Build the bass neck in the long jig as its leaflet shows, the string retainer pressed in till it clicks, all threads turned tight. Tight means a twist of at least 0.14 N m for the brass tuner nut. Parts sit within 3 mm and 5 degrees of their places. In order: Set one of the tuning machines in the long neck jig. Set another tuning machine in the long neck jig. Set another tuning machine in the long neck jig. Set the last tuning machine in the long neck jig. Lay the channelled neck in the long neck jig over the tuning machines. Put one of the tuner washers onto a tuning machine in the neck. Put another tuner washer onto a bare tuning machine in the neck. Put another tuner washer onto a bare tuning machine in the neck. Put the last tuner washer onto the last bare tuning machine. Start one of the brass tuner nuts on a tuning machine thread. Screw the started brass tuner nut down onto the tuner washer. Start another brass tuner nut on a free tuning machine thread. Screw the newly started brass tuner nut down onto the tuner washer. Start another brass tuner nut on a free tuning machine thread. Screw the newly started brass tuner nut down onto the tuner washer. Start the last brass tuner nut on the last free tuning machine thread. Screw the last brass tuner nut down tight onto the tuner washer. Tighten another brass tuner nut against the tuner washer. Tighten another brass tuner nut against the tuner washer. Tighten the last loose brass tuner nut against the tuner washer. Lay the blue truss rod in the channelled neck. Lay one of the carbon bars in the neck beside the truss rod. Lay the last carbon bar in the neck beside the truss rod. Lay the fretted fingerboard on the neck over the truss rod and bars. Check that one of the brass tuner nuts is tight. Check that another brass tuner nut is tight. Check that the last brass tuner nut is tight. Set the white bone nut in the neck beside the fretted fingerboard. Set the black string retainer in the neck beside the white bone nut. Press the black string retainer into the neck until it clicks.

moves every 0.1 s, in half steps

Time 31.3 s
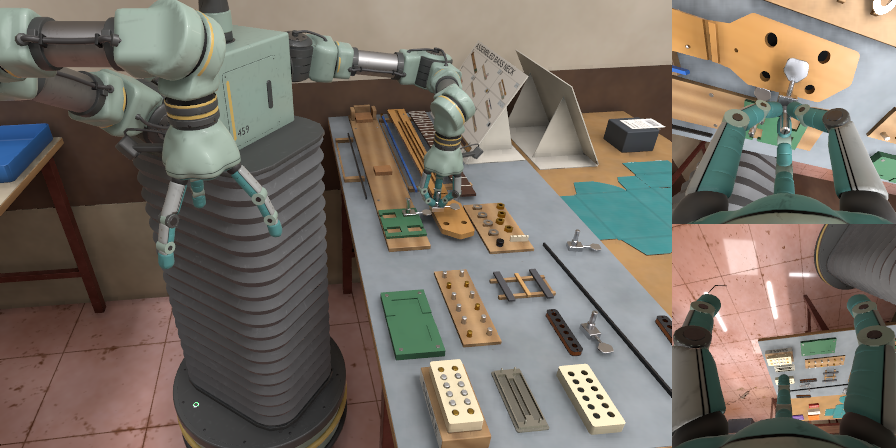C533 R453593391500600500555500583142t500418647i571541647m429541647e383536400 L552658514495600507576508436008t500512646i510495646m489494646e557598582

L394514434502502506500
L428524457
L462528478
L486522496
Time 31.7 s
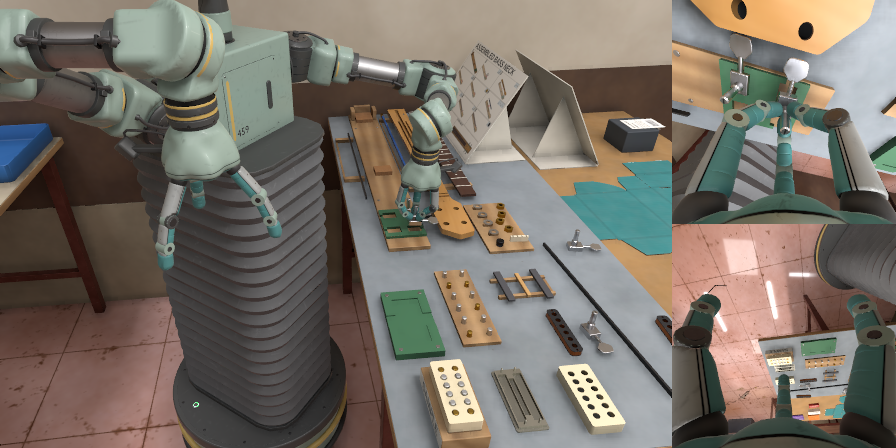C533 R453593391500600500555500583142t500418647i571541647m429541647e383536400 L540662506493599508576510436008t500512646i510495646m489494646e557603571

hold
hold
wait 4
L500498503
L501500504
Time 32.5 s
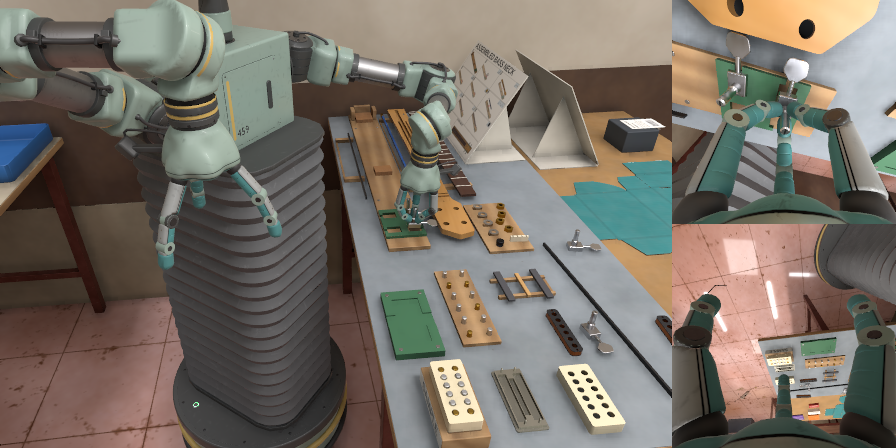C533 R453593391500600500555500583142t500418647i571541647m429541647e383536400 L540663506493599508576510436008t500512646i510495646m489494646e557604571

hold
hold
hold
L500502503502500496500
L500506503502502493500
